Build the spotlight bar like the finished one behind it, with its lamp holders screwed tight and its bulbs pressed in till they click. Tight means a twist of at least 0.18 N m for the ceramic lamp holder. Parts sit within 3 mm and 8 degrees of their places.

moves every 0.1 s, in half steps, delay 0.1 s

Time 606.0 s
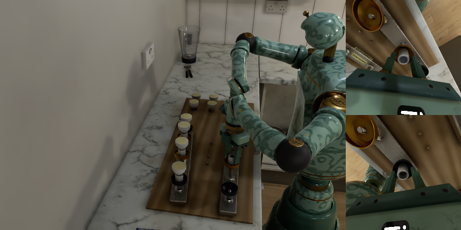C530 R564704559501600499415501552040e580626627 L550696504499600501555502417040e578641436

R501500501501396501500 L501498501499396499500
R500502500501396499500 L500498500500396500500
R500502500501396499500 L500500500500396500500e500480503
R501500501500398500500 L500500500500396500500
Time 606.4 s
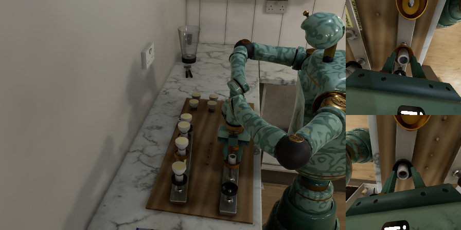C530 R564704559501600500403501475040e579635629 L550696504499600501598501482040e578638436

R501500501501398501500 L501498501500396500500
R501500501501396501500 L503498500500396500500
R501500499500396500500 L501500499500396500500
R501500499500396500500 L501500499500396500500
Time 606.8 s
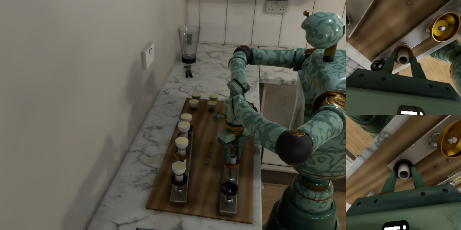C530 R564704559500600500450500413040e579643630 L550696504499600501582501558040e578635436

R501500501500396500500 L501498501501396499500
R501500501500396500500e503542500 L501498501501398499500
R500500500500396500500 L501498501500398500500
R500500500500396500500 L501498501499396499500e499476507
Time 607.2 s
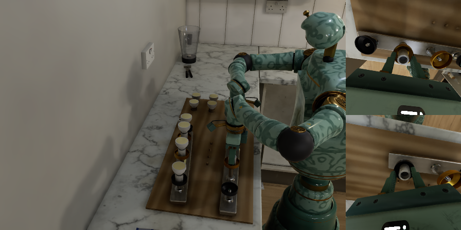C530 R564704559501600499528499404040e579652631 L550696504499600501516499599040e579632437

R501500501500412500485 L500500500500410500485
R503500500500486500500 L500500500500484500500
R501500499501564501500 L501498499500564500500
R497500503501600501500e496468502 L500498500500598500500
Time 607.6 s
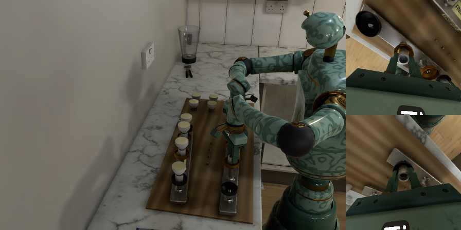C530 R564704558501600499558499418028e580657630 L550696504499600501483499598028e578629437

R497500503501606501500 L500498500500604500500
R496498504501608501500 L500498500500606500500
R496498504500608503500 L500498503499606501500
R496498504500608503500 L500498503499604501500
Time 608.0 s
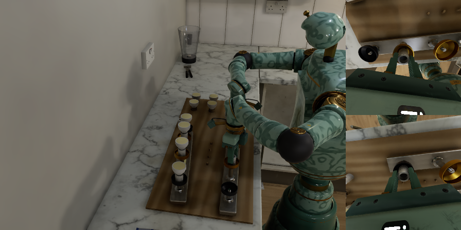C530 R564704558501600499493499400028e579649630 L550696504499600501550499587028e578633437

R497498506500608500500 L501498501500604500500
R497498506500608500500 L501498501500604500500
R499498504500606500500 L501498501500604500500
R500496506501606501500 L501498501500604500500
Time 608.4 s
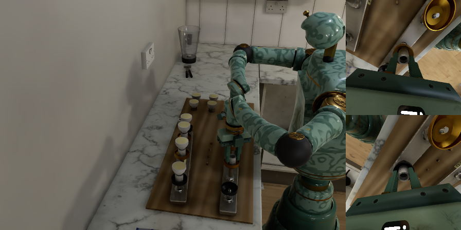C530 R564704558501600499417500444028e579641630 L550696504499600501599501514028e578636436

R500496506501608501500 L501498501500604500500
R500496506500608500500 L501498501500604500500e499504501
R502496504500608500500e504466493 L501498501500604500500
R503496506500608500500 L503498500499604501500
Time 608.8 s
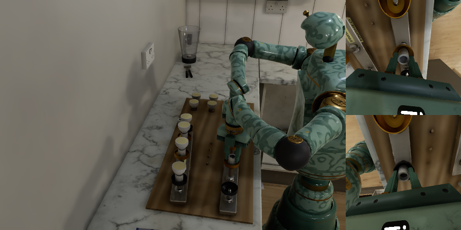C530 R563704558501600499402501520028e579632628 L550696504500600501579501439028e578639436

R504496504500608500500 L503496500501604501500
R504496504501606499500 L501498499500604500500
R504496504501606499500 L501498499499604501500
R503494503500608500500 L501498499500604503500
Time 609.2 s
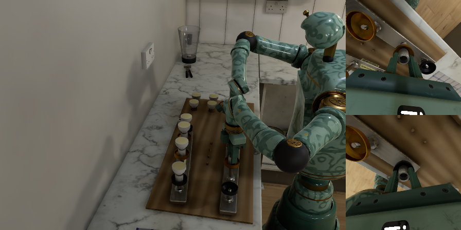C530 R563705558501600499446501584028e580625626 L550696505500600501512501401028e578642436

R504494501500608500500 L501498499501604501500
R503494500500608500500 L500496497500604500500
R501494499500606500500 L500496497500604500500
R500494500500606500500e519450466 L500496497501604501500
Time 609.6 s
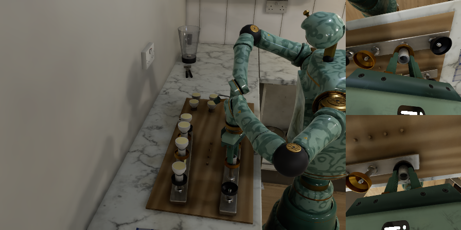C530 R564705559501600499514501599028e583616621 L550696505500600501445500417028e578645436

R501494499500590500512 L501496499501590501512
R501494499500514500500 L501496499499514501500
R501496501500436500500 L500498500500436500500
R499500504500402500500 L500500503500402500500
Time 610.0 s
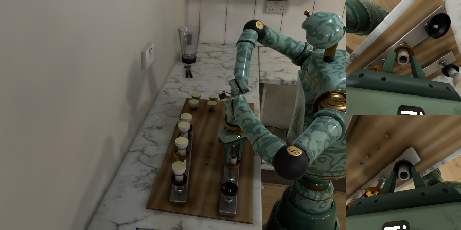C530 R564704558501600499554500584040e585609616 L551696504499600501415499447040e578647436

R499502504501396501500 L501500501500396500500
R500500500501396501500 L501498501500396500500e501480496
R501500499500396500500 L501498499500396500500
R501500501500398500500 L500500500500396500500
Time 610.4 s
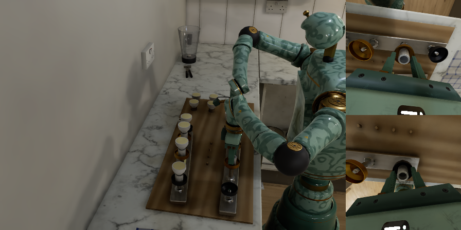C530 R564704559501600500478501597040e582618623 L550696504499600501479500402040e578644436

R500500503501398501500 L501500501500396500500
R501500501501396501500 L503498500500396500500
R500500500500396500500 L503498500500396500500
R500500500500396500500 L500500500500396500500
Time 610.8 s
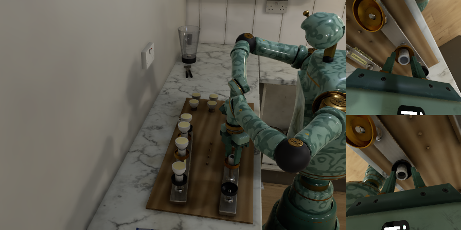C530 R564704559500600499414501552040e580627627 L550696504499600501555501417040e578641436

R499500501500396500500 L499500501500396500500
R501500501501398501500 L500498500500396500500
R501500501501398501500 L503498500500396500500e500480503
R501500501500396500500 L503498500501396499500
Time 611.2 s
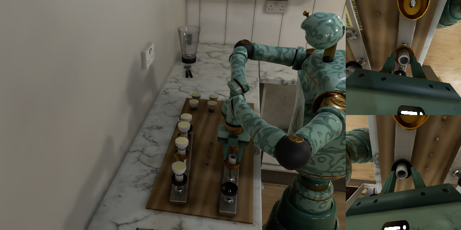C530 R564704559500600499403500475040e579636630 L550696504499600501598501482040e578639436

R500500500500396500500 L501498501501396499500
R500502500501396501500 L500500500499396499500
R501500501501396501500 L501500499499396499500
R503500500501398499500 L503498500500396500500
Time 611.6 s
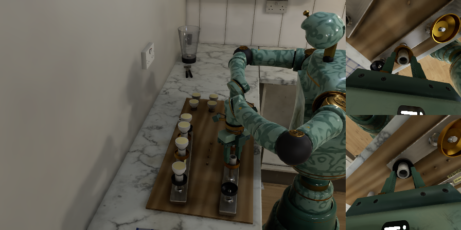C530 R564704559500600499451499413040e579644631 L550696504499600500582500558040e578635437

R501500499501398499500 L501498501500396500500
R501500499500396500500e503542497 L500500500500398500500
R501500501500396500500 L500500500500398500500
R501500501500396500500 L501498501500396500500e502478504
